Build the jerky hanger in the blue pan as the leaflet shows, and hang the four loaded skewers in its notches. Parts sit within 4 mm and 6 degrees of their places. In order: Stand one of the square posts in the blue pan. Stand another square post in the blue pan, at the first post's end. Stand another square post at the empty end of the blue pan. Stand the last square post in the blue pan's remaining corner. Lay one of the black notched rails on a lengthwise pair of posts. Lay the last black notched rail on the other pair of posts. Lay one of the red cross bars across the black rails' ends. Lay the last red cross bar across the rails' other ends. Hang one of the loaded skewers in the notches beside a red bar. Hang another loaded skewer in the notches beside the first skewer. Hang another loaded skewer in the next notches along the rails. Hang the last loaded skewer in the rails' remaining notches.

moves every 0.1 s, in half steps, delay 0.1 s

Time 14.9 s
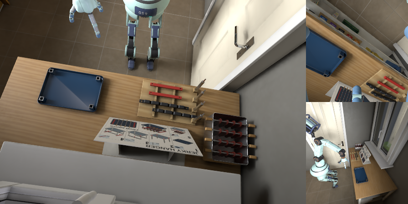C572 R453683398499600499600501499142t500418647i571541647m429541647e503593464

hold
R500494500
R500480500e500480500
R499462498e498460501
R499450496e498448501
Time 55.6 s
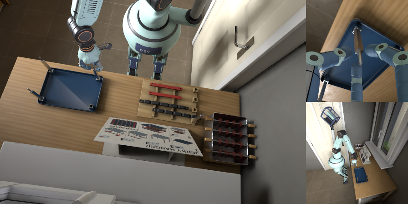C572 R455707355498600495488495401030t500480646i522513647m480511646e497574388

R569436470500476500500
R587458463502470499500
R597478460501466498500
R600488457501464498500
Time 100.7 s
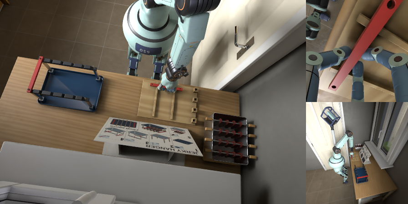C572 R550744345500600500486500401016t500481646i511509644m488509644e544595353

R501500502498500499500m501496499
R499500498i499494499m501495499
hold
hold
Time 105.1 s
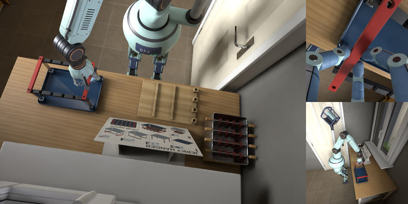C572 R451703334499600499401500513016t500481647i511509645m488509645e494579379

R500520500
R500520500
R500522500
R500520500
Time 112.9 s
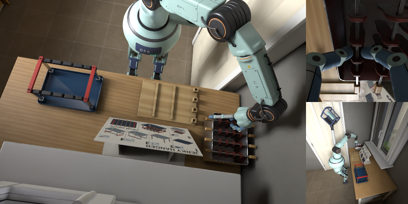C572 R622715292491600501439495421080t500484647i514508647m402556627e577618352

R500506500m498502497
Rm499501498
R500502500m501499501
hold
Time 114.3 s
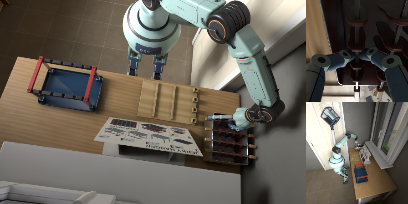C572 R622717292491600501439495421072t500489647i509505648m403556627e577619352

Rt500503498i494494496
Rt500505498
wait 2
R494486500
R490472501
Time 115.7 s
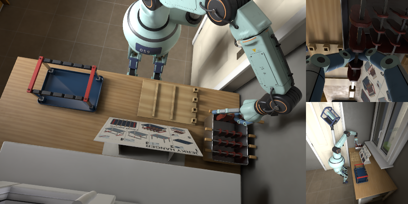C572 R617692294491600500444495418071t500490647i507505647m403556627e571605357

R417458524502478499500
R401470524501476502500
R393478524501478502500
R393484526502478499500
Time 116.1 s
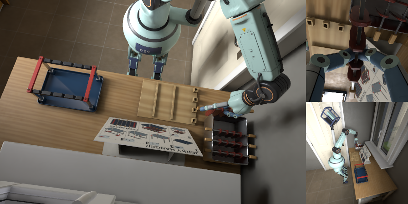C572 R598684299491600499458495409071t500490647i507505647m403556627e559590364

R393488526502478499500
R393490524501480502500
R392490522501480502500
R393492524502480501500
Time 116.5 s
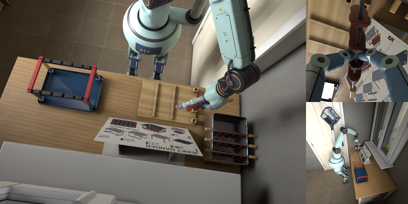C572 R575681305492600497473495404071t500490647i507505647m403556627e546579373

R393492524502480501500
R392492522500480500500
R392494522500480500500
R392494522501480502500
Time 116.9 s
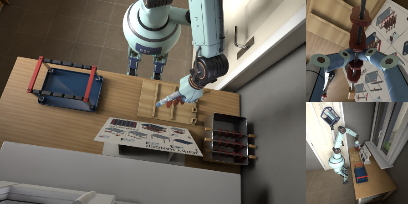C572 R551680310493600496488496401071t500490647i507505647m403556627e535573381

R394492521501480502500
R393492524501478502500
R393492524501478502500
R392492522501478502500
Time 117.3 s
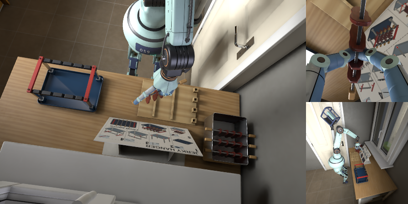C572 R527679315493600495504496400071t500490647i507505647m403556627e527569389

R392492522500478500500
R394494521500478500500
R392494522501478502500
R392496522501478502500
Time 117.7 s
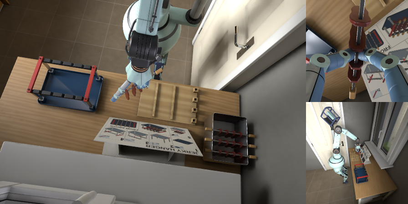C572 R504677320494600494521495402071t500490647i507505647m403556627e522567394

R392498522501478502500
R394502521501478502500
R392504522501478502500
R390506522501478502500
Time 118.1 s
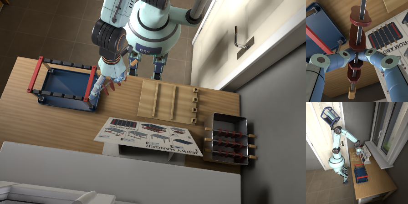C572 R481677325495600493537495407071t500490647i507505647m403556627e517567395

R392512522501478502500
R392516522501478502500
R394522521501478502500
R396526521501478502500
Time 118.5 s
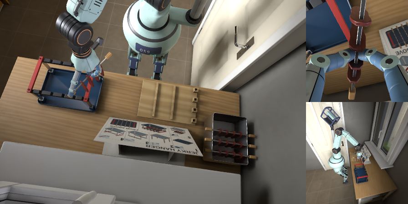C572 R457680331496600493552496415071t500490647i507505647m403556627e508570391

R396532521501478502500
R395536519501480502500
R399540516501480502500
R401544516501478502500
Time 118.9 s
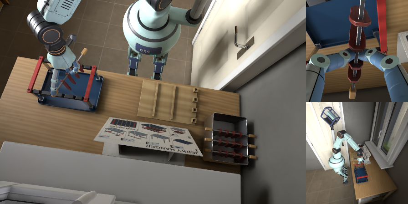C572 R434687335497600492565496424071t500490647i507505647m403556627e495576386

R403550515500478500500
R408554512498480501500
R416554510499480502500
R428548508501482502500
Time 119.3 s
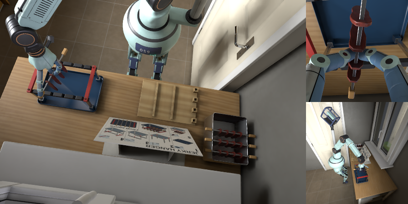C572 R414698339499600492576496435071t500490647i507505647m403556627e478586382

R448536505501488502500
R468524502499492502500
R485510500
R496504499
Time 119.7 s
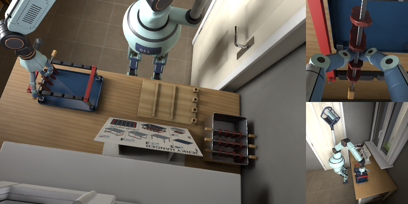C572 R403705340499600492582496442071t500490647i507505647m403556627e468595380

hold
hold
R499504498501492502500
R497508497502486501500
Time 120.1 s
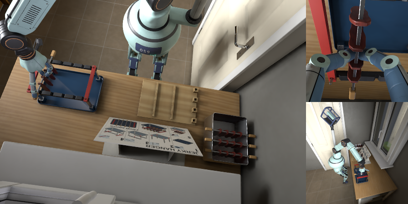C572 R403706340498600492582497443071t500490647i507505647m403556627e468596380

R498514499502490501500
R500518500500496500500
R502516499
R500514500
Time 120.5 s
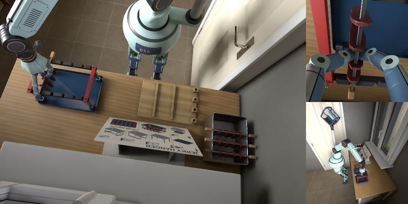C572 R403709339498600492586498448071t500490647i507505647m403556627e467597379

R500510500
R500506500
hold
hold
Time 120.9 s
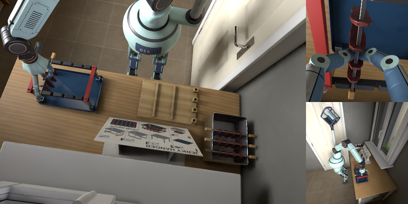C572 R403711339498600492586498448071t500490647i507505647m403556627e466599378

R500500500
hold
Rt500495499i504502500
hold
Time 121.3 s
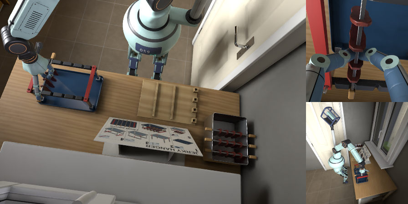C572 R403711339498600492586498448071t500489647i507505647m403556627e466599378

hold
Rt500496500i504502500
Rt500498501
Rt500500501
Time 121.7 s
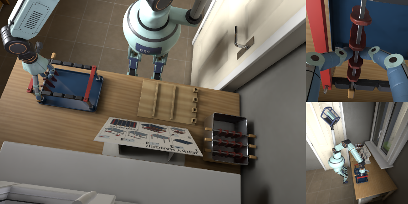C572 R403711339498600492585498448078t500484646i512507647m403556627e466599378

hold
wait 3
R500480500
R506460498
R535454491500508500500
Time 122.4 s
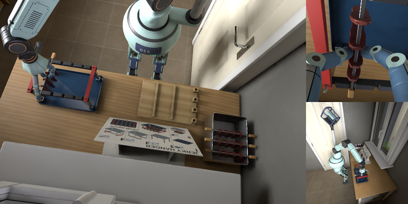C572 R403709339498600492585498448079t500484647i513508647m403556627e466598379

R568462482500516500500
R590468474500520500500
R601476474501522498500
R605480473501522498500
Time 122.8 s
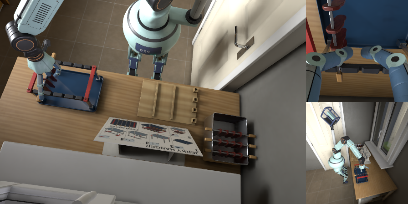C572 R415701336497600492580498440079t500484647i513508647m403556627e477589379

R602482471499522498500
R604482471499524498500
R605484473499524498500
R605488473499522496500
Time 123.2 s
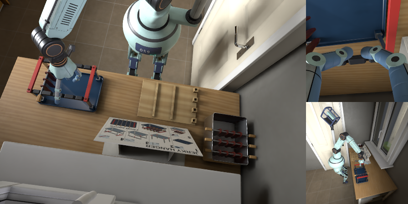C572 R438697330496600492568497427079t500484647i513508647m403556627e491580380

R604490471499522496500
R604490471501524498500
R605492473499524498500
R605498473499524498500
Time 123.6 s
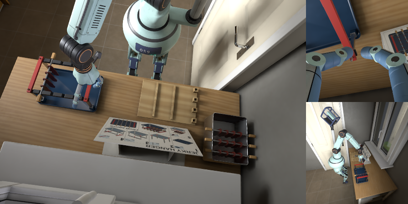C572 R461694323496600493554496416079t500484647i513508647m403556627e503576380

R606500470499524498500
R604504471499524498500
R605508473499524496500
R605512473499524496500
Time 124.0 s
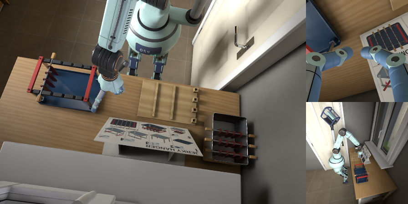C572 R484694317495600493539495408079t500484647i513508647m403556627e512574380

R605514473498522499500
R603516473498522499500
R603518473499524498500
R604518471499524498500
